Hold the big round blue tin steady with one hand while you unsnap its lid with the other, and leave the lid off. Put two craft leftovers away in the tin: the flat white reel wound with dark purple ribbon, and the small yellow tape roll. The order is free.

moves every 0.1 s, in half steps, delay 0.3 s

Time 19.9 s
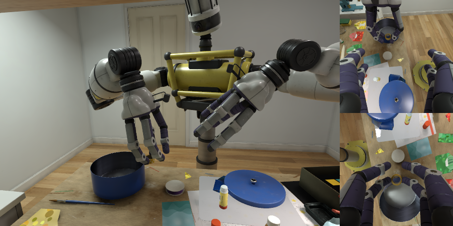C514 R485573405526596492473499404033t529471734i529530734m471532735r471469736e405535504 L535551407430569518526501597202t530617734i529383735m471383735r471617735e708523399

R421506509503500510500m500493498e474472525
R441508508m500492498r500508497e481492518
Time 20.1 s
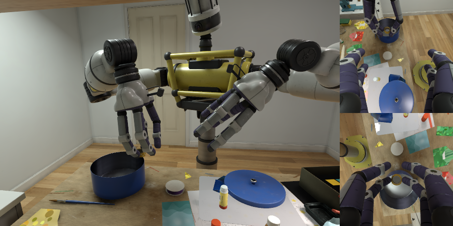C514 R477569406521598494473500404033t529471734i529530734m471532735r471469735e401527506 L535551407430569518526501597202t530617734i529383735m471383735r471617735e708523399

R467504504501500504500m500491498
hold
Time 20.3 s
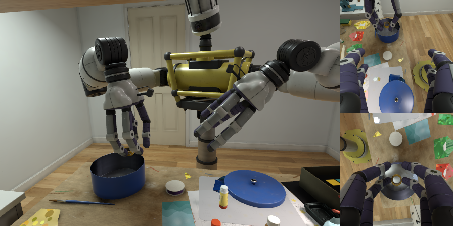C514 R466569407517598495473500404033t529471734i529530734m471532735r471469735e397521509 L535551407430569518526501597202t530617734i529383735m471383735r471617735e708523399

R502500499r500508498
Rm500490498r500509498
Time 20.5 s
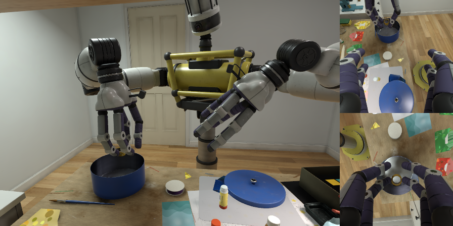C514 R460570408515599496474500404033t529471734i529530734m471532735r471469735e395520512 L535552407430569518526501597202t530617734i529383735m471383735r471617735e708523399

hold
Rt500514500i500493501
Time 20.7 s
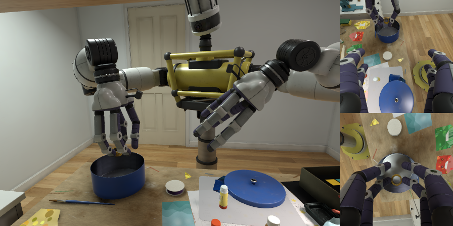C514 R458570408515599496473500404033t529471734i529530734m471532735r471469734e394520512 L535551407430569518526501597202t530617734i529383735m471383735r471617735e708523399

hold
Rt500510500i500492501
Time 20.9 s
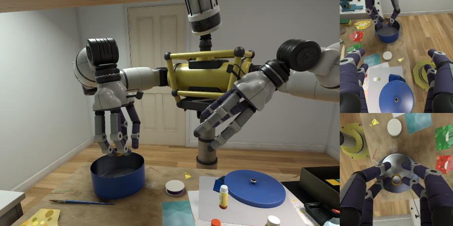C514 R458570408514599496474500404033t529471734i529530734m471531735r471469735e394519512 L535551407430569518526501597202t530617734i529383735m471383735r471617735e708523399

Ri500490499
hold
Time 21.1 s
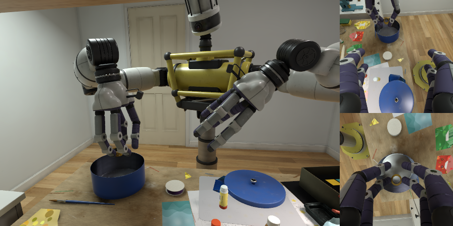C514 R458570408514599496473500404029t529474735i529528735m471531735r471469735e394519512 L535551407430569518526501597202t530617734i529383735m471383735r471617735e708523399

hold
hold
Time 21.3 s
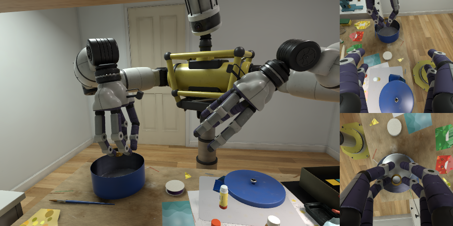C514 R458570408514599496473500404013t529484734i529523735m471531735r471469735e394519512 L535551407430569518526501597202t530617734i529383735m471383735r471617735e708523399

hold
hold
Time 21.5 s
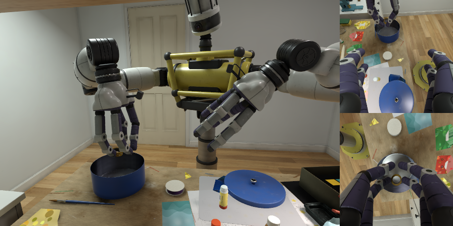C514 R458570408514599496473500404007t529484735i529517735m471531735r471469735e394519512 L535551407430569518526501597202t530617734i529383735m471383735r471617735e708523399

hold
R500526500
R499554498
R497580500
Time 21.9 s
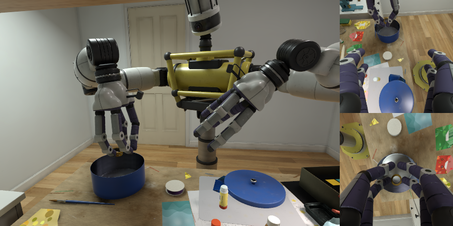C514 R458570408514599496473500404005t529484735i529515734m471531735r471469735e394519512 L535551407430569518526501597202t530617734i529383735m471383735r471617735e708523399

R499584498
R500574500
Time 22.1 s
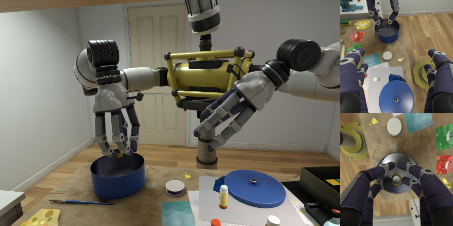C514 R458573408514599496474500404005t529484735i529515734m471531735r471469735e394520512 L535551407430569518526501597202t530617734i529383735m471383735r471617735e708523399

R500562500
R500544500
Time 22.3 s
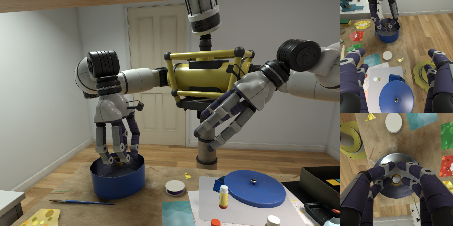C514 R458582408514599497474501404005t529484735i529515734m471531735r471469735e394524512 L535552407430569518526501597202t530617734i529383735m471383735r471617735e708523399

R500536500
R500526500
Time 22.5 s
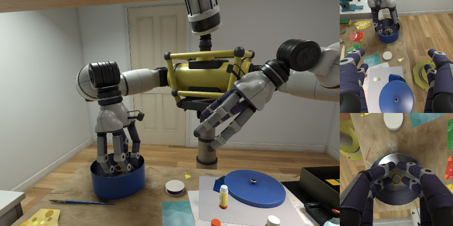C514 R458590408514599497474501404005t529484735i529515734m471531735r471469735e394529513 L535551407430569518526501597202t530617734i529383735m471383735r471617735e708523399

R498522501
R498512501
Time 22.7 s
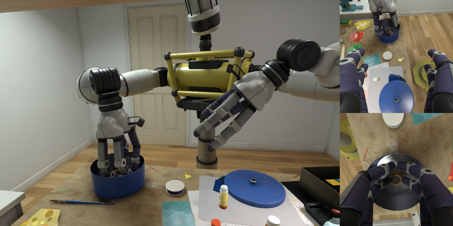C514 R458594408514599497474501404005t529484735i529515734m471531735r471469735e394531514 L535551407430569518526501597202t530617734i529383735m471383735r471617735e708523399

R500504500
hold
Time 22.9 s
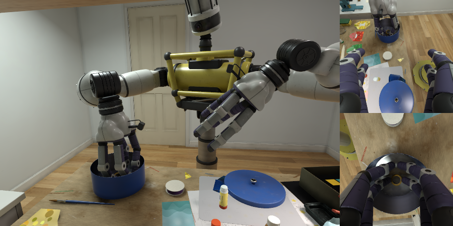C514 R458597408514599497474500404005t529484735i529515734m471531735r471469735e394533514 L535551407430569518526501597202t530617734i529383735m471383735r471617735e708523399

hold
Rm500507500r500493500
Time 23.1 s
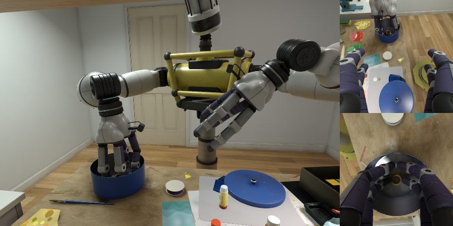C514 R458598408514599497474500404005t529484735i529515734m471531735r471469735e393534515 L535551407430569518526501597202t530617734i529383735m471383735r471617735e708523399

Rm500510500r500490500
Rr500490499
Rr500495500
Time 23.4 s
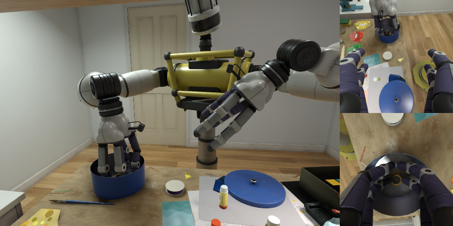C514 R458598408514599496473500404005t529484735i529515734m471531735r471469735e393534514 L535551407430569518526501597202t530617734i529383735m471383735r471617735e708523399

Rm500500499r500501500
hold
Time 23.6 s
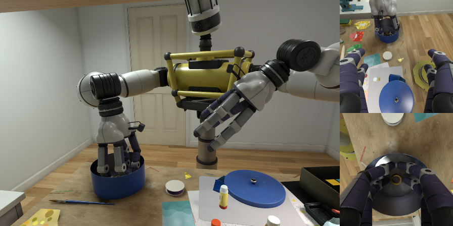C514 R458598408514599496474500404005t529484735i529515734m471538735r471462735e393534514 L535551407430569518526501597202t530617734i529383735m471383735r471617735e708523399

hold
hold
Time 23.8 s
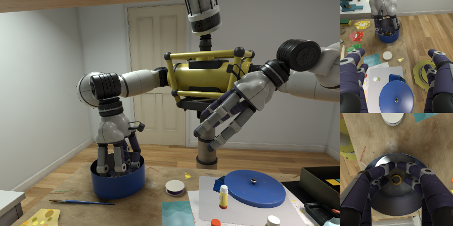C514 R458598408514599496474500404005t529484735i529515734m471540735r471459734e393534514 L535551407430569518526501597202t530617734i529383735m471383735r471617735e708523399

hold
R503474500
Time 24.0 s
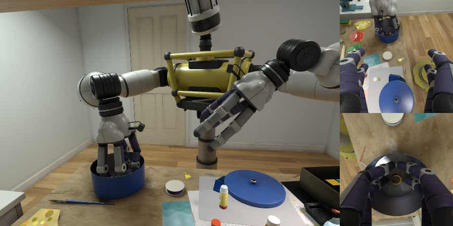C514 R458598408514599496474500404005t529484735i529515734m471539734r471461735e393534514 L535551407430569518526501597202t530617734i529383735m471383735r471617735e708523399

R506442501
R517412496499502498500
R532404494498504491500
R552410490495506481500
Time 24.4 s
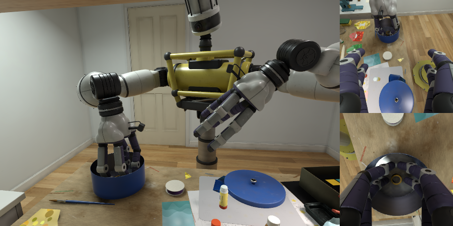C514 R458597408514599496473500404005t529484735i529515734m471539734r471461735e393533514 L535552407430569518526501597202t530617734i529383735m471383735r471617735e708523399

R568428488490506472500
R581454484486508465500
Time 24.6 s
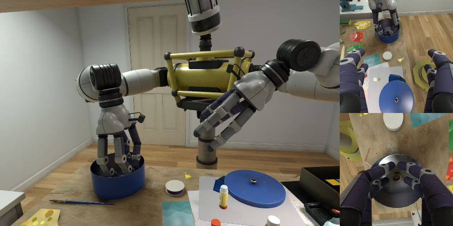C514 R459588408514599496473500404005t529484735i529515734m471539734r471461735e394529513 L535551407430569518526501597202t530617734i529383735m471383735r471617735e708523399

R585476483486508462500
R585492483488508461500
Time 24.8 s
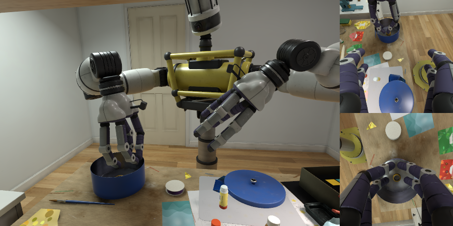C514 R464577406520598493471499404005t529484735i529515734m471539734r471461735e394526513 L535551407430569518526501597202t530617734i529383735m471383735r471617735e708523399

R590502482488510461500
R591518481485510460500
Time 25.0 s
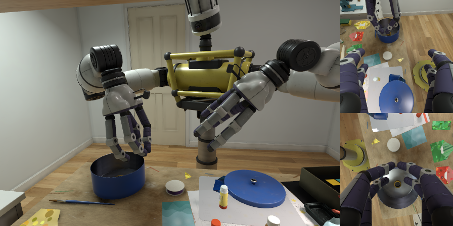C514 R474571405531594488468498405005t529484735i529515734m471539734r471461735e394528513 L535551407430569518526501597202t530617734i529383735m471383735r471617735e708523399

R587534479485508463500
R568546482487506466500
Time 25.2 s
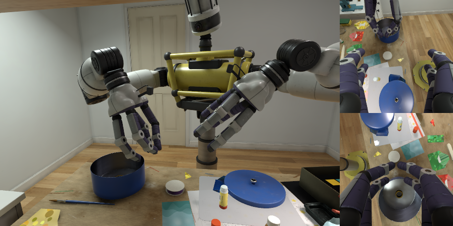C514 R483570403542589483465499406005t529484735i529515734m471539734r471461735e394534514 L535552407430569518526501597202t530617734i529383735m471383735r471617735e708523399

R549550487491506474500
R523534494493504485500
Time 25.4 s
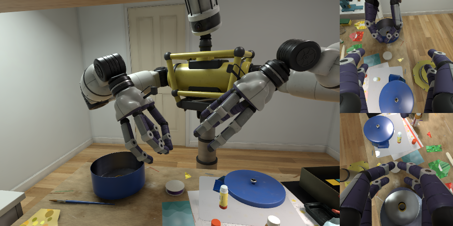C514 R493571400552582477461499408005t529484735i529515734m471539734r471461735e394542516 L535551407430569518526501597202t530617734i529383735m471383735r471617735e708523399

hold
L500500500
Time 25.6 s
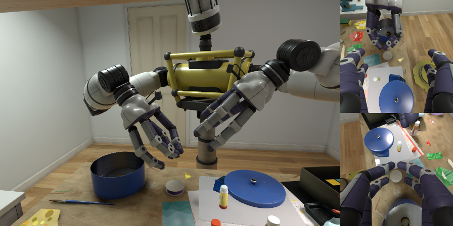C514 R502575398561575473459500409005t529484735i529515734m471539734r471461735e396551517 L535551407430569518526501597202t530617734i529383735m471383735r471617735e708523399

hold
hold
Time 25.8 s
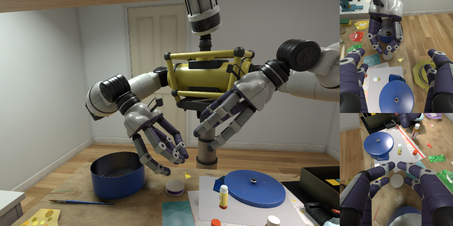C514 R505579397564571470457501410005t529484735i529515734m471539734r471461735e396557519 L535551407430569518526501597202t530617734i529383735m471383735r471617735e708523399

hold
R504520499t500480500i500520500m500496500r500503500
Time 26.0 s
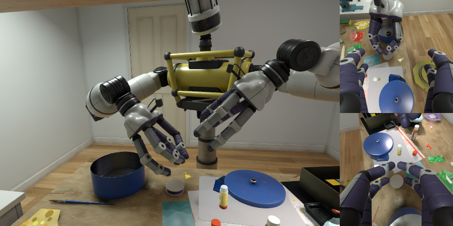C514 R505578397565570469457500410005t529484735i529515734m471539734r471461735e396558520 L535551407430569518526501597202t530617734i529383735m471383735r471617735e708523399

R507540496t500471500i500532500m500508500r500492500
R510560494t500465500i500537500m500517500r500482500
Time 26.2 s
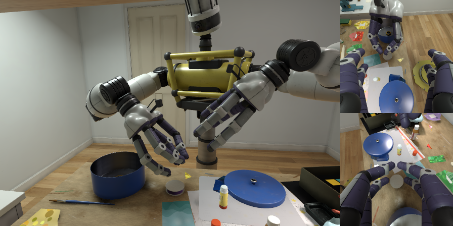C514 R505579397565570469457500410005t529484735i529515734m471539734r471461735e396558520 L535552407430569518526501597202t530617734i529383735m471383735r471617735e708523399

R509564495499500498500i500524500m500517500r500483500
R506558498
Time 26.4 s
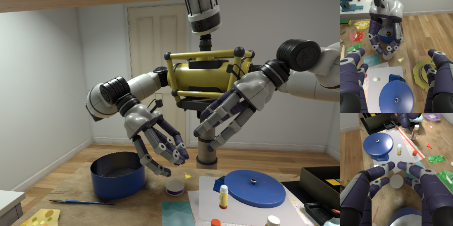C514 R505580397565570469457500410014t529479735i529519734m471538734r471462735e396558520 L535551407430569518526501597202t530617734i529383735m471383735r471617735e708523399

R502544499
R500530500500500500500
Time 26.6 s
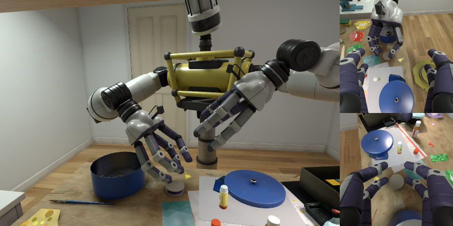C514 R506586396565570470457500409063t529455735i529544735m471546735r471454735e397561521 L535552407430569518526501597202t530617734i529383735m471383735r471617735e708523399

R501520502
R500508500
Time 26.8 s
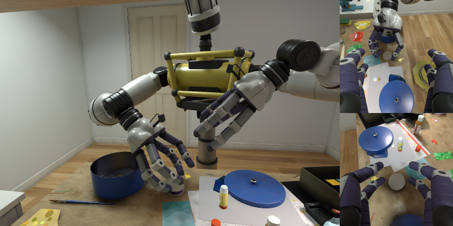C514 R507593396565569470458500409084t529445735i529554735m471555735r471445735e398565522 L535552407430569518526501597202t530617734i529383735m471383735r471617735e708523399

hold
hold
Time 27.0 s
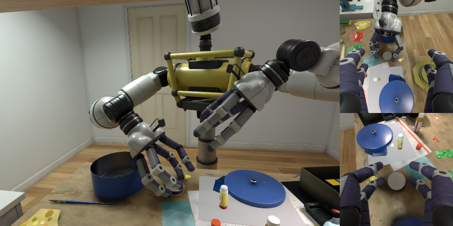C514 R507596396566569470458500409085t529445735i529555734m471555734r471445735e399567523 L535551407430569518526501597202t530617734i529383735m471383735r471617735e708523399

Rt500512500i500488500m500488500r500512500
hold
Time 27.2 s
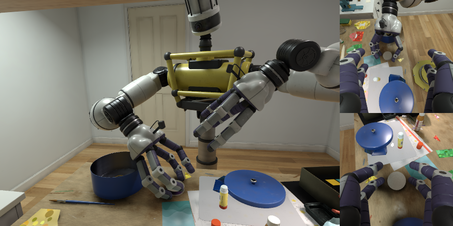C514 R507597396566569470458500409085t529445735i529555734m471555734r471444735e399568523 L535551407430569518526501597202t530617734i529383735m471383735r471617735e708523399

Rt500511500i500488500m500488500r500512500
Rt500508498i500489498m500489498r500511498
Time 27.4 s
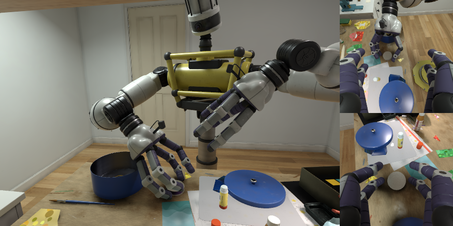C514 R507597396565569470458500409085t529445735i529555734m471555734r471445735e399568523 L535552407430569518526501597202t530617734i529383735m471383735r471617735e708523399

Rt500517495i500476493m500476493r500525493
Rt500523492i500467489m500464488r500537488
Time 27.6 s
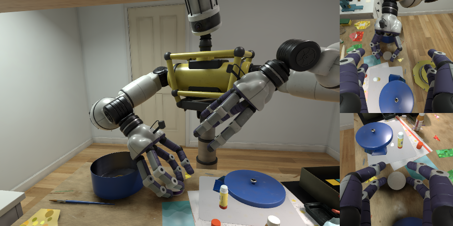C514 R507597396565569470458500409065t529455735i529545735m471546735r471454735e399567523 L535551407430569518526501597202t530617734i529383735m471383735r471617735e708523399

R500494500t500495502i500507502m500498500r500503500
R500480500m500500501r500500501
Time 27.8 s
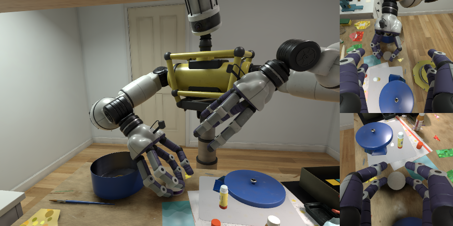C514 R507597396565569470458500409052t529461734i529538733m471544734r471456735e399567523 L535552407430569518526501597202t530617734i529383735m471383735r471617735e708523399

R497464503t500485505i500522507m500500502
R493452504r500500501
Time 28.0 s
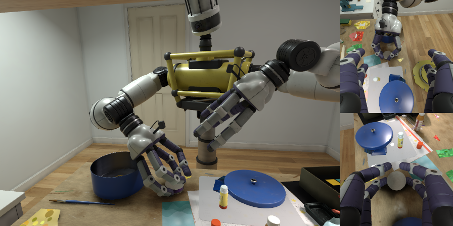C514 R507597396565569470458500409016t529476729i529517727m471541733r471460733e399567523 L535552407430569518526501597202t530617734i529383735m471383735r471617735e708523399

R483440504502500506500m500498500
R468426506508500516500m500497500r500501500
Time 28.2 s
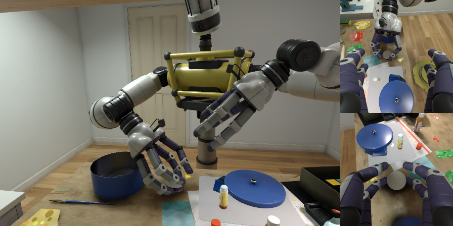C514 R507595396565569469458500409050t529461734i529537733m471543734r471458734e398567523 L535552407430569518526501597202t530617734i529383735m471383735r471617735e708523399

R454422507512500524500r500502500
R439430512514500530500m500497499r500503499
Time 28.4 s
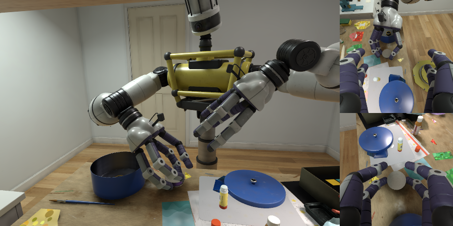C514 R506589397565569469457500409056t529459735i529541735m471543735r471457735e397564522 L535551407430569518526501597202t530617734i529383735m471383735r471617735e708523399

R426446515517500533500
R422460516517498533500
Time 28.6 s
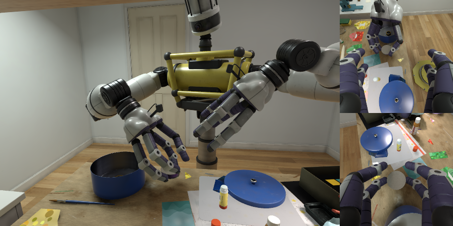C514 R502581397560574471457500410056t529459735i529541735m471542735r471457735e396557520 L535552407430569518526500597202t530617734i529383735m471383735r471617735e708523399

R416472515518498534500r500503499
R413482518517500536500m500497499
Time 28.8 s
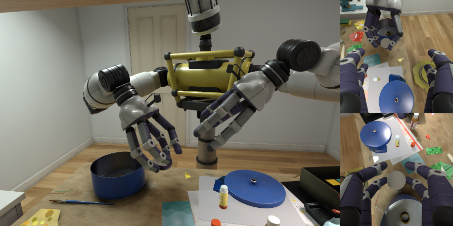C514 R495575399552582475457499410056t529459735i529541735m471542735r471457735e395547517 L535551407430569518526501597202t530617734i529383735m471383735r471617735e708523399

R412490516517500536500
R409496519515500534500r500504499
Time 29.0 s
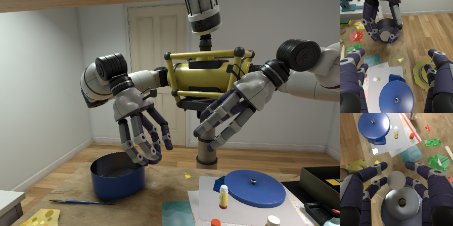C514 R486571401542588480457500410056t529459735i529541735m471542735r471457735e394537515 L535552407430569518526501597202t530617734i529383735m471383735r471617735e708523399

R415500517514500530500m500497499
R432502515512500524500
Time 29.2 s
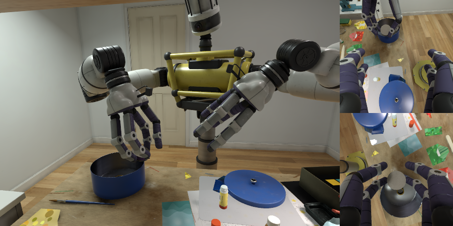C514 R476570403532594485457500410056t529459735i529541735m471542735r471458735e394530513 L535552407430569518526501597202t530617734i529383735m471383735r471617735e708523399

R454502510508500516500
R481502503m500496499r500504499
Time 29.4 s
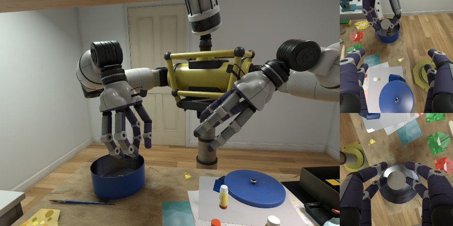C514 R466570405522597489457500410056t529459735i529541735m471542735r471458735e394523513 L535552407430569518526501597202t530617734i529383735m471383735r471617735e708523399

R494502500
hold
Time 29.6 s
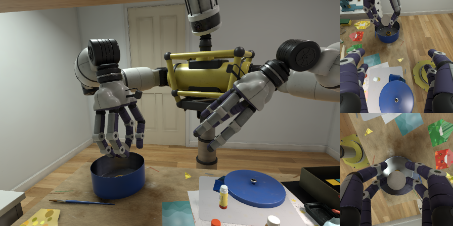C514 R459570407515599493457500410056t529459735i529541735m471542735r471458735e393520513 L535551407430569518526501597202t530617734i529383735m471383735r471617735e708523399

Rr500505499
Rt500513502i500493502
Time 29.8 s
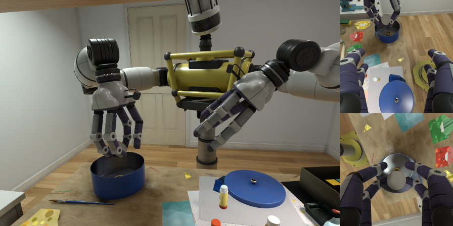C514 R458570407513599494457500410056t529459735i529541735m471542735r471458735e393519513 L535552407430569518526501597202t530617734i529383735m471383735r471617735e708523399

hold
Rt500515501i500493502
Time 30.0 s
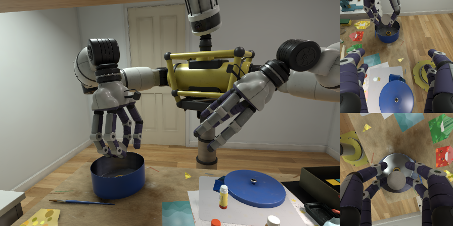C514 R458570407513599494457500410056t529459735i529541735m471542735r471458735e394518512 L535552407430569518526501597202t530617734i529383735m471383735r471617735e708523399

Rt500515498i500490500
Ri500489499
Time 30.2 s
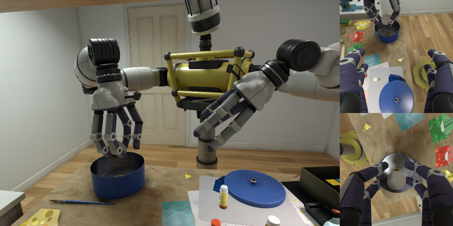C514 R458570407513599494457500410047t529466736i529538736m471542735r471458735e394518512 L535551407430569518526501597202t530617734i529383735m471383735r471617735e708523399

Ri500488499
hold
